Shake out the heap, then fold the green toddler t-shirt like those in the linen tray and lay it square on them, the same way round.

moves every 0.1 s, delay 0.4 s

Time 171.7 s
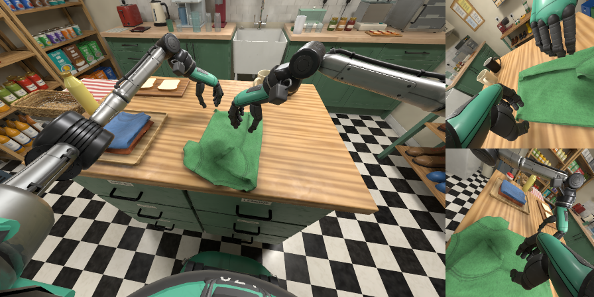C550 R511576331500600500410500544031t515524624i521569625m504569625r487570622l472572609e603535276 L486585381501600499404501471031t515476624i521431625m504430625r487430622l472428609e430554303 E509543

hold
hold
hold
R493501499499499500500e496497503 L500504499500500499500t500499500r500501500l500502500
R486502498499498500500 L500508499t501491498i500504499m500502499
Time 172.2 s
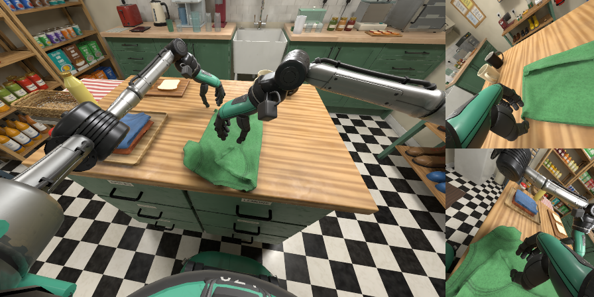C550 R506577326500600500408500538031t515524624i521569625m504569625r487570622l472572609e602536277 L487587385500600500405500470031t515476624i521431625m504430625r487430622l472428609e434553304 E509543

R478504498500497500500 L500512499500501498500t500498500i500501500m500501500l500501500
R475506498500497500500 L499514498500501498500t501491498i500505499m500503499
R473506498500496500500 L500516498500501498500t499503501i500499500m500500501
R474505498500496500500 L500516498501501498500t500497500i500502500m500501500
R477504498501497501500 L500513498501501498500t499505502i500498501m500499501
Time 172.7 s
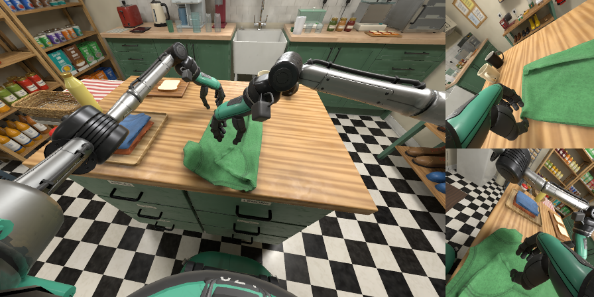C550 R501578326500600500407500536031t515524624i521569625m504569625r487570622l472572609e598536280 L487591385502600500405502470024t516471623i521433625m504432625r487431622l472430609e434555304 E509543

R482503498501498501500 L499510498t500503501
R490502499 L500505499
R497500499500499500500 L500502499500500499500
Lt500501500
R500499500
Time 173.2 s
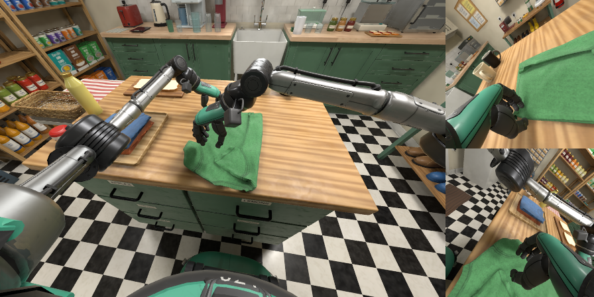C550 R489581325500600500405500531031t515524624i521569625m504569625r487570622l472572609e590537285 L487598384505600501404505472025t515473625i521433625m504432626r487431622l472430609e433559302 E509543

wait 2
L500500500
L500501500
L501502500
L501503500
hold
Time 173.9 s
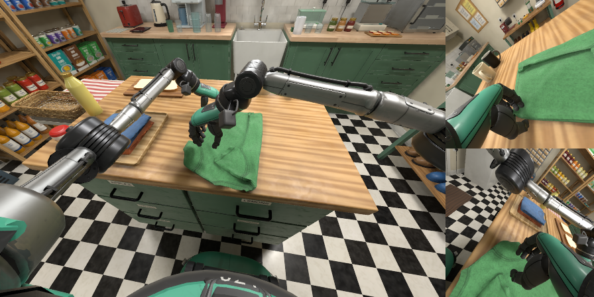C550 R488581325500600500405500530031t515524624i521569625m504569625r487570622l472572609e589538285 L487598384506600501404506472027t515474625i521433625m504432626r487431622l472430609e433559302 E509543

L500502499
hold
hold
Lm499500500
hold
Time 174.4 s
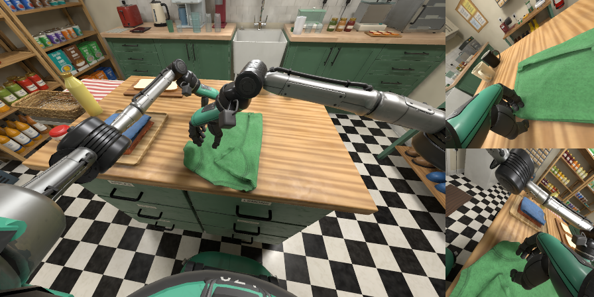C550 R488581325500600500405500530031t515524624i521569625m504569625r487570622l472572609e589538285 L488599384506600501404506472027t515474625i521433625m504432626r487431622l472430609e433560302 E509543

Lt500497500i500503500m500503500r500504500l500503500
Lt500495500i500505500m500506500r500506500l500505500
Lt501494500i500505500r500506500l500505500
Lt501494500i500506500m500506500r500506500l500505500
Lt500495500i500505500m500506500r500506500l500505500
L499502500t500495500i500506500m500505500r500506500l500505500
R500500500 Lt500495500i500506500m500505500r501506499l500505500
Lt500494500i500506500m500505500r501506499l500505500
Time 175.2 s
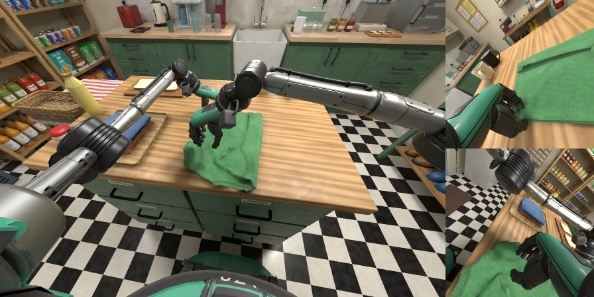C550 R488581325500600500405500530031t515524624i521569625m504569625r487570622l472572609e589538285 L488599384506600501404506472018t515470625i521437626m504437625r487437622l472434609e433560302 E509543

Lt500494500i500506500m500505500r500506500l500505500
L499503500t500494500i500507499m500505500l500505500
Lt500493499i500507498m500505500r500505500l501506500
L499503500t500492499m500505500r500504500l501506500
L499503500t500496499i500504499m500501500
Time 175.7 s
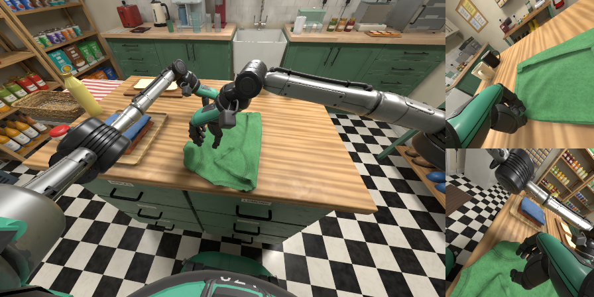C550 R488581325500600500405500530031t515524624i521569625m504569625r487570622l472572609e588538285 L488599384506600501404506472002t515463625i521446626m504445625r488446621l472442609e433560302 E509543

Lt502483494i499510496m501503498l500503500
L499503500t503470487i498517493m501507496
Lt505462480i497522490m501510495
L499502500
Lm501508496
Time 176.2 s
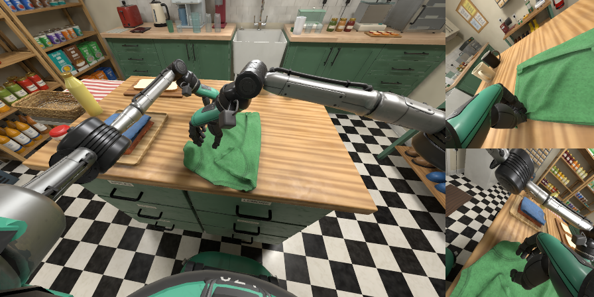C550 R488581325500600500405500530031t515524624i521569625m504569625r487570622l472572609e588538286 L488599384506600502404506472000t515461626i522449626m504449625r487452622l473450609e433560302 E509543

hold
Lt507473485
Li498515492
L500503500
hold
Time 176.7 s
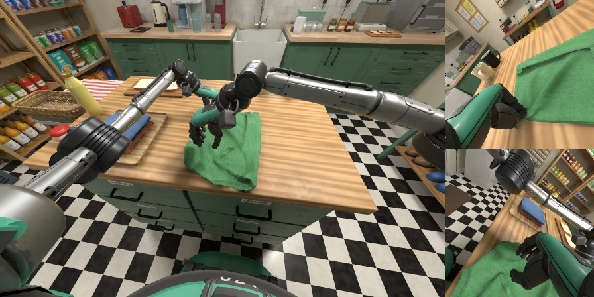C550 R488581325500600500405500530031t515524624i521569625m504569625r487570622l472572609e589538286 L488599384506600501404506472000t512451622i520455624m504451625r487453622l472451609e433560302 E509543

hold
hold
hold
L499502500
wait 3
R493503500e495497503
R485506500500499500500
R477509499500497500500
R473510499500497500500
R471511499500497500500
R472511499501497500500
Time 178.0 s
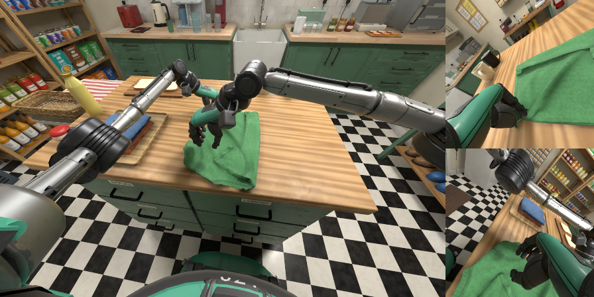C550 R486581325500600500405500530031t515524624i521569625m504569625r487570622l472572609e586537287 L487599384506600502404506472000t513450622i521455624m504450625r487453622l472451609e433560302 E509543

R476510499
R481508499500498500500
R489504500
hold
hold
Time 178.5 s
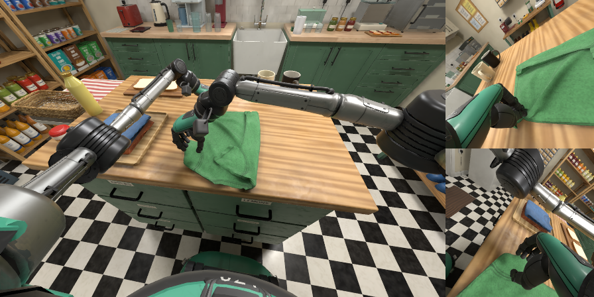C550 R473587324500600500403500524031t515524624i521569625m504569625r487570622l472572609e574540290 L488599384506600502404506472000t513450622i521455624m504450625r487453622l472451609e433560302 E509543

hold
R500500500
R500501500
R500505500
R501510500
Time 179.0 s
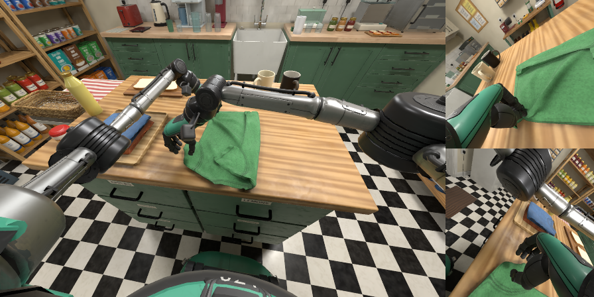C550 R469588324500600500403500523031t515524624i521569625m504569625r487570622l472572609e572540291 L488599384506600502404506472000t513450622i521455624m504450625r487453622l472451609e433560302 E509543

R502515500e502503499
R503517500
R502516500501500501500
R502514499
R501507499
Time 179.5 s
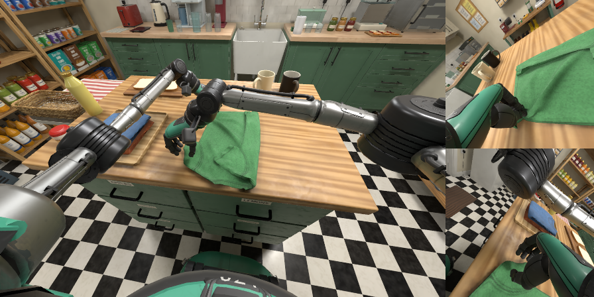C550 R469592324500600500403500523031t515524624i521569625m504569625r487570622l472572609e572542291 L488599384506600502404506472000t513450622i521455624m504450625r487453622l472451609e433560302 E509543

hold
Rr500498500l500498500
Rt500505500i500498500m500499500r500495500l500494500
Rt501511498i500495499m500497499
R500501501t502521494i500489497m500494498r500496500
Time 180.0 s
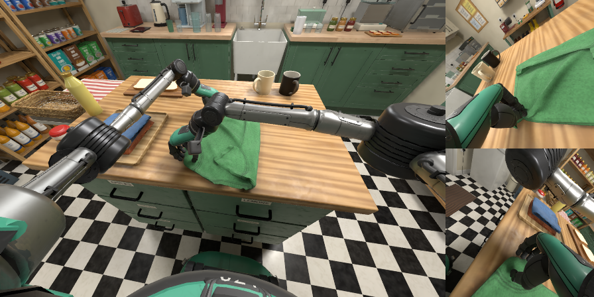C550 R470597324500600501403499523031t515524624i521569625m504569625r487570622l472572609e573544290 L488599384506600501404506472000t513450622i521455624m504450625r487453622l472451609e433560302 E509543

Rt503529488i500484495m500491497r500497500l500497500
R500502500t502524490i500486496m500492498r500497500
Rt501514494m500494499r500497500l500497500
R500502500t502511496i499489497m500495500r500496500l500496500
Rt502511496i499487496m500495500r500496500l500496500
R500502500t502512495i499486495m500495499r500495500l500496500
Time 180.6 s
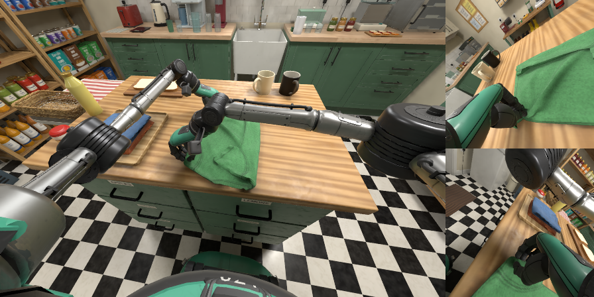C550 R470598324500600501403499523000t517546618i521559623m504562623r487564622l472565609e573544290 L488599384506600501404506472000t513450622i521455624m504450625r487453622l472451609e433560302 E509543

Rt502513494i499484495m500494499r500496500l500496500
R500502500t502514493i499483494m500494498r500496500l500496500
Rm501494498
Rt502516492i500482493m501494497r500497500l500497500
R500501500
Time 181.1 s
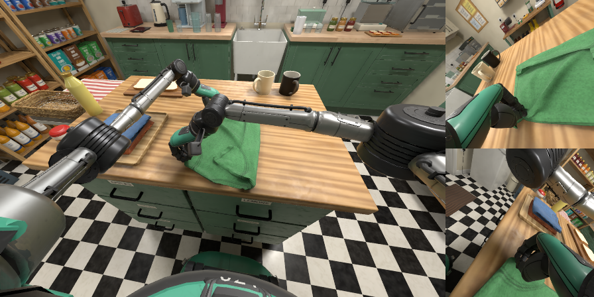C550 R470599324500600501403499523000t516550618i521559625m504556623r487557622l472559609e573545290 L488599384506600501404506472000t513450622i521455624m504450625r487453622l472451609e433560302 E509543

Rt502517491m500493497r500498499
Rm500493497r500498499l500498500
Ri497483493m500492497
Ri497483493
R500502501t502517491r500499500
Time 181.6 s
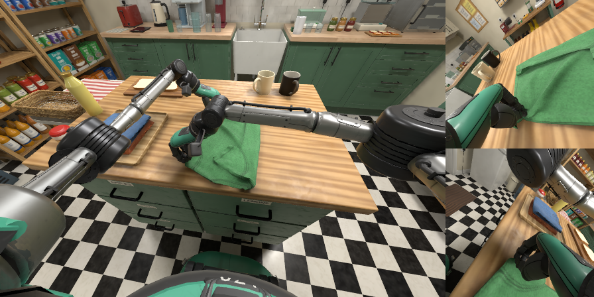C550 R470599324499600501403499523000t517550619i523557625m504555624r487553622l472555610e573545290 L488599384506600502404506472000t513450622i521455624m504450625r487453622l472451609e433560302 E509543

Rt503517491i498483492
R500501501m501492497r500499500l501499500
hold
Ri496486494r500499500
Rm500494497
Rt504515492i497485494
R501502501r500499500l500499500
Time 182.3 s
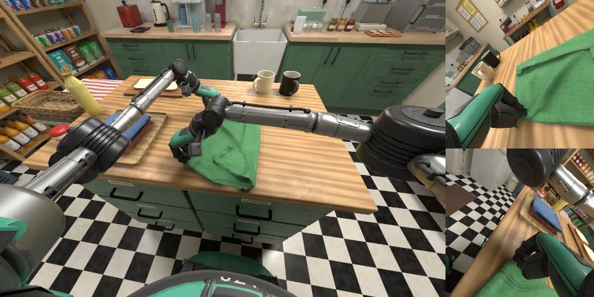C550 R470599324500600501403499523000t515553618i524553624m504553624r487551621l473553610e573545290 L488599384506600501404506472000t513450622i521455624m504450625r487453622l472451609e433560302 E509543

Ri499483493m501494497
R500501500m501493497r500499500
Rt505516491
Ri501482492r500499500l500499500
hold
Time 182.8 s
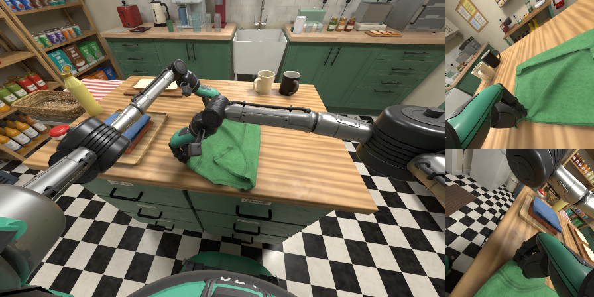C550 R470599324499600501403499523000t513553618i520554625m503552624r487550621l473552610e573545290 L488599384506600502404506472000t513450622i521455624m504450625r487453622l472451609e433560302 E509543

R500501501
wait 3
R501497501499501499500 L501500500500500501500
R502492501499501498500 L501497500499500502500
R503487500499500498500 L502494500499500503500
R504485499499500498500 L503492500499500503500
R507484499499500497500 L505490499500500503500
R509483499500500497500 L506489499499500503500
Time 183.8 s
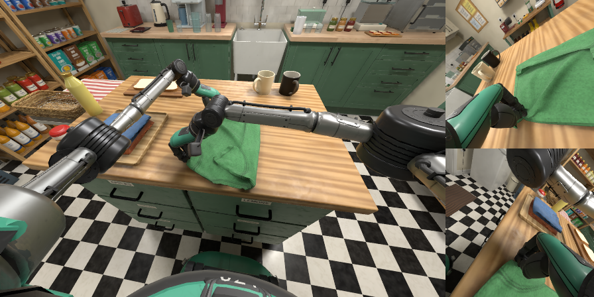C550 R470597324501600500403501524000t513553619i518556625m503552624r487549621l473551610e573544290 L488599384505600501404505472000t513450622i521455624m504449625r487453622l472451609e433559302 E509543

R513483498500500499500 L508489499499500504500
R513486498 L508491499499500504500
R508493499500500501500
Lt503503501i499496501m500501499r500496500l500496500
Rr500502500l500502500 Lt502504501i500496501
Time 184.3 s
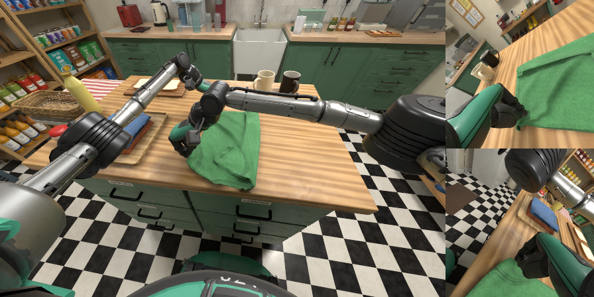C550 R474590323504600499403505524000t513553619i518556625m503552624r487549621l473551610e575540290 L490595384500600499404500472000t513450622i521455624m504449625r487453622l472451609e436556304 E509543

Rt505512493i502484493m501495497 Lt502497498i500501500m500503499r500497500
Rt503504497i503489496m501497499 Lt502496498i501502500
Rt502496501i502494499m501499500 Lt501503500i501498501m500501500
Rt500488503i500500501m500501501 Lt500505501i501496501
Rm500502501 Lm500500501
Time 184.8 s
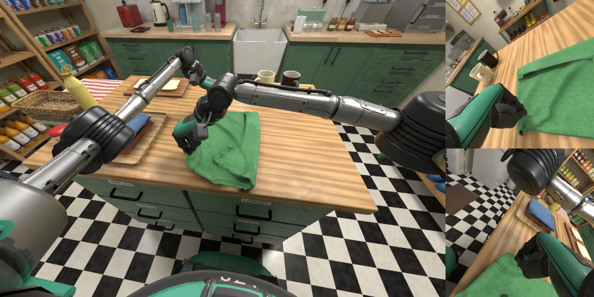C550 R476588323503600499403504524000t513553619i518556625m503552624r487550621l473551609e577539290 L491593383497600499404497471000t512451622i521453624m503448625r487449622l472448609e437555304 E509543

Lt500503500i502496501
Lt500502500
Rt500492502
Ri500499500r500503500l500502500 Lt499502500i503495502m499499500
Rt500490502i500511501m500510500r500511500l500512500 L500499500500499500500t499505501i503492503m499497501r500498500l500497500
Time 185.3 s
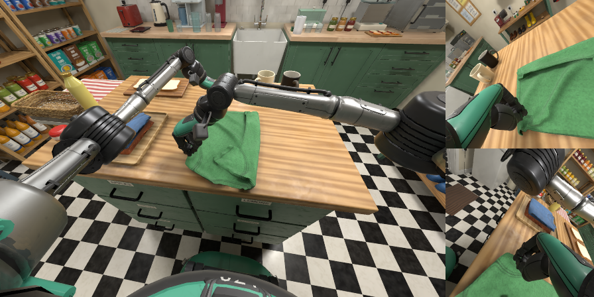C550 R476588323503600499403504524000t514543621i522555626m504553625r487551621l473553610e577539290 L491593383497600499404497471000t512453621i522454624m503449626r487449622l472447609e437555304 E509543

R499499500t500487501i500512499m500515500r500516501l499516500 L500498500500497500500t499515502i503483505m499489502r500489501l498490501
R498499501t501484501i499516500m500519500r500518500l499519500 L499497500500494500500t499525502i502478504m499484502r500485500l499485500
R498500501500500501500t501486500i500515499m500514500r501511500l500515500 L499497501500493499500t500523501i500483501m500481500r500482500l500486500
R498500501t501491500i500511500m500509500r500510500l501511499 L498497501501492499500t501514500i499487499m501487498r500488499l501491499
R498500502501500501500t500496501i500505499r500507500 L498496501501490499500i498494498r500493499l501492499
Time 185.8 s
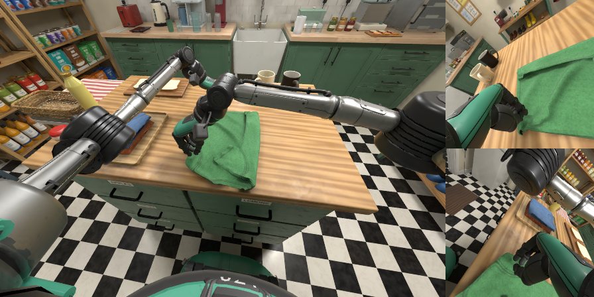C550 R476588323503600499403504524016t514531623i522562627m504561625r487560622l472562610e577539290 L491593384497600499405497470000t512458622i525447626m502445627r487446622l472444610e436555304 E509543

R497499502t500499501 L498495501500489499500t502501501i499495499m501498499
R497500502500500501500r500502500 L498495502500489499500i498497499r500499500
R497500502500500501500 L498496502500489499500m501500500
R497500502 L499496501500490500500t501499500
R497499501501500501500 L499496501501490500500i499500499
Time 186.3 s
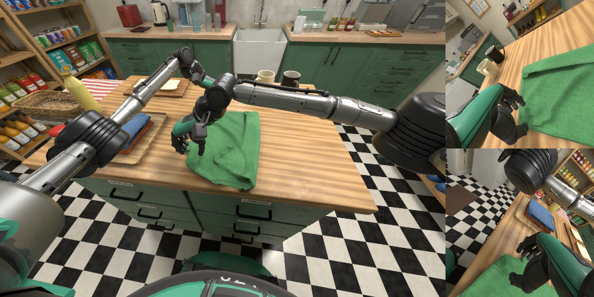C550 R475588324502600500403502524044t515517624i521576625m503576625r488576622l473579609e576540290 L490591384498600499410498457037t512480623i524429627m502427626r487428621l472428609e432557303 E509543

R498499501 L499496501501491499500m500501499
R498500501500500501500 L499497501500492499500t501499500i499501499
R498500501 L499497501500494500500t501500501
L499498500500496500500
Lm501500500
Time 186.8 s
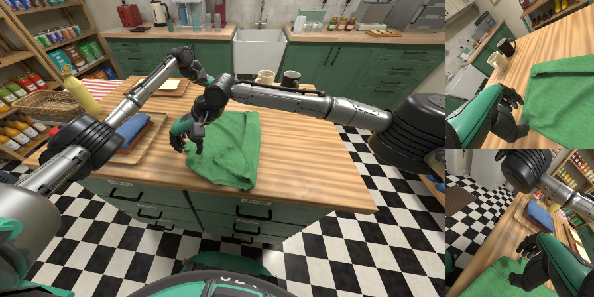C550 R473588325501600500403501524044t515517624i521576625m503576625r488577622l473579609e575540290 L490589385499600500420500440037t514479624i522427625m504427626r487427621l472426609e429558301 E509543

L500499500
hold
hold
hold
hold
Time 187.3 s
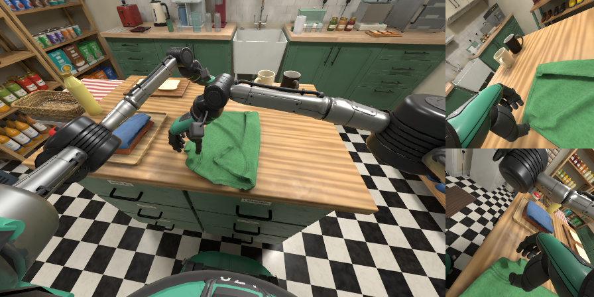C550 R473588325500600500403500524044t515517624i521576625m503576625r488577622l473579609e575541290 L489588385500600500424500435036t515479625i521428625m504428625r487427621l472426609e428558301 E509543

R500499499500503500500t500501500r500498500l500498500
R500499498500506500500t500506499i500498500m501499500 L499500500
R500500498500510500500t500502500m501498500
R500501498500512500500t500506499i500497500 L499500501
R501501497500515500500t500499500i500499500m500499500 L499500501
R501500497500516500500 L499501501
R501501497500518500500i500501500 L499501501
R500502497500519500500e499492501 L499502501
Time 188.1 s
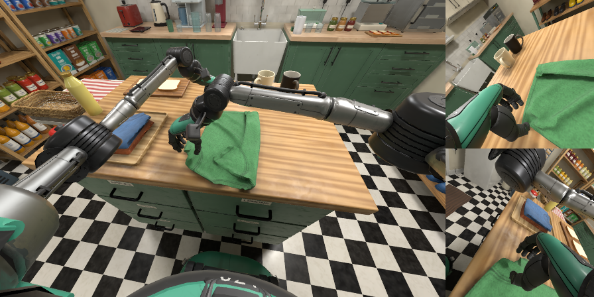C550 R473588324500600500407500536038t515521624i521574625m504575625r488575622l473577609e576539290 L489588386500600500424500435036t515479625i521428625m504428625r487427621l472426609e428558301 E509543

R500503496500520500500 L499502501
R501503496500520500500 L499503501
R501503496500520500500 L499503500
R501503497500519500500 L500504500
R500505497500518499500 L499505500
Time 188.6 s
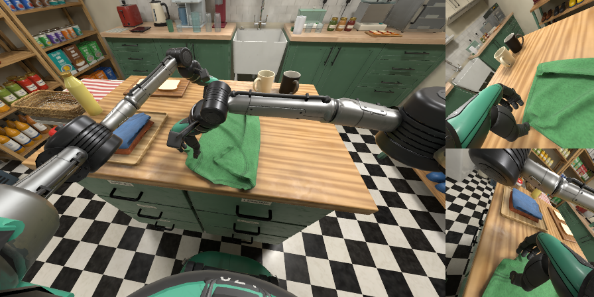C550 R473589323499600500422500563039t515520624i521574625m504574625r488575622l473577609e576536290 L488589386500600500424500435036t515479625i521428625m504428625r487427621l472426609e429558301 E509543

R500506497500517499500 L499506500
R501508497500515499500 L499508500
R501510497500512500500 L500511500
R501513497500509500500 L501513500
R501513498500507500500e494502501 L501513500
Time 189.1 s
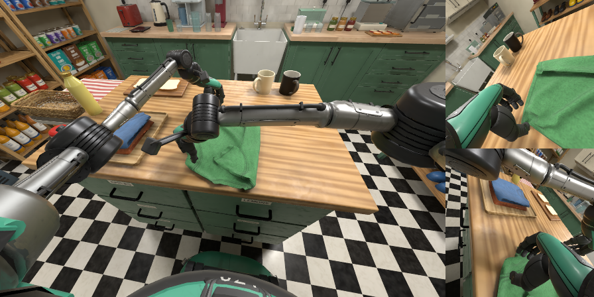C550 R474591322499600500445500583039t515520624i521574625m504574625r488575622l473577609e572537291 L488591386500600500424500435036t515479625i521428625m504428625r487427621l472426609e429559301 E509543

R501508499e496501500 L500509499
hold
L500499500
R500500499500500500500
R500500500
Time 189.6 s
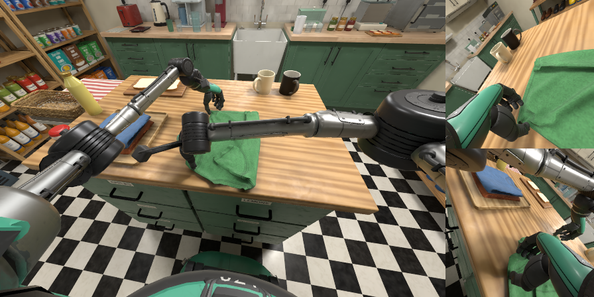C550 R474597320499600500461500592039t515520624i521574625m504574625r488575622l473577609e570539291 L488598386500600499424499435036t515479625i521428625m504428625r487427621l472426609e429561300 E509543

hold
R500501500 L500500500
R500502499 L500502499
R500503499 L500503499
R500503500 L500503500
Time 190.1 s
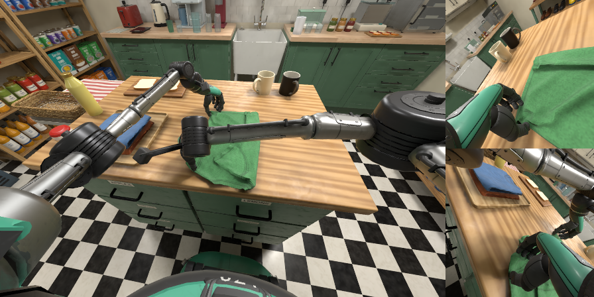C550 R474597321500600500461500592039t515520624i521574625m504574625r488575622l473577609e570540291 L488598387500600500424500435036t515479625i521428625m504428625r487427621l472426609e429561300 E509543

R500503500 L500502500
R500503500 L500503500
L500503500
L500503500
Rm500501501
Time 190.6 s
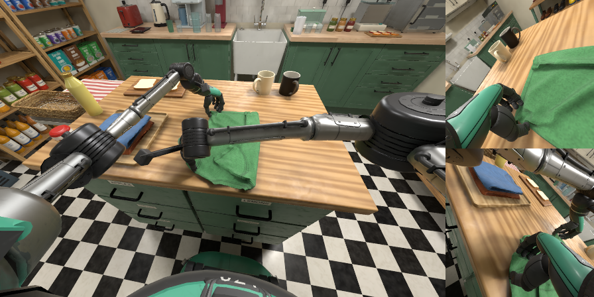C550 R474598321499600500461500592039t515520624i521574625m504574625r488575622l473577609e570541291 L488599387500600500424500435036t515479625i521428625m504428625r487427621l472426609e429562300 E509543

hold
L500502500500500500500i499499501m499500501
Lt501499500
Rt500502500i500498500m500499501r500497500l500496500 Lt501496500i500501501m500502501r500503500l500504500
Rt500504500i500496500m500496500r500495500l500494500 L499503500t500494500i500505500m500505500r500505500l500506500
Ri500496500r500495500l500494500 Li500506500m500506500
Rt500503500i500496500m500496500r500495500l500494500 Lt500495500i500507500m500506500r500505500l500505500
